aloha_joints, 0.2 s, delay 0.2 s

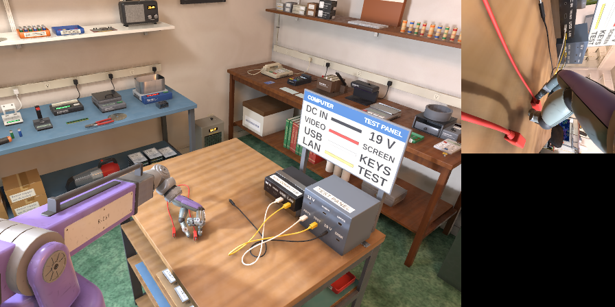R joints -16 72 89 -51 -91 58, 552 -16 14, -50 -44 -74, 66 -75 0, 7, tips 15 29 122, 16 66 123, 7 36 87, -8 31 78, -18 32 70. Torso joints 702. Base. Camera -114 -554 825, 74 45 -50, 53 -85 2
[-0.277, 1.252, 0.089, -0.883, -1.594, 1.013, 0.08, 0.015, 0.029, 0.122, 0.016, 0.066, 0.123, 0.007, 0.036, 0.087, -0.008, 0.031, 0.078, -0.018, 0.032, 0.070, 0.702, 0.000, 0.000, 0.000]

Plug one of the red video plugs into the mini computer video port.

[-0.277, 1.252, 0.089, -0.883, -1.594, 1.013, 0.00, 0.015, 0.035, 0.122, 0.016, 0.063, 0.122, 0.007, 0.036, 0.087, -0.008, 0.031, 0.077, -0.018, 0.033, 0.070, 0.702, 0.000, 0.000, 0.000]
